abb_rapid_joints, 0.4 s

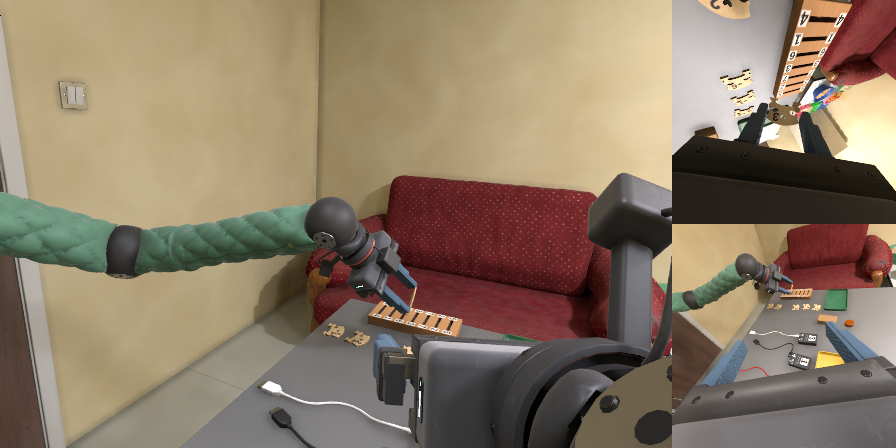R joints 51 44 -35 99 107 -61 140, 856 -184 257, 25 90 -35, 96 -27 -2, 110. L joints 56 35 -50 91 -151 74 173, 1006 250 102, 72 6 -69, 50 65 57, 45. Torso joints 591. Camera 699 -405 412, 24 94 -24, 97 -24 3
T_ROB_R: MoveAbsJ [51.2,44.3,-35.4,98.6,107.4,-60.5,139.9], vmax, fine, tool0;
T_ROB_R: g_MoveTo 110.0;
T_ROB_L: MoveAbsJ [56.0,35.3,-49.6,90.8,-151.0,73.6,173.1], vmax, fine, tool0;
T_ROB_L: g_MoveTo 44.8;
Set_torso [590.8];

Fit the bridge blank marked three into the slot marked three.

T_ROB_L: MoveAbsJ [52.5,36.9,-42.0,86.3,-135.4,62.7,168.3], vmax, fine, tool0;
T_ROB_L: g_MoveTo 42.0;
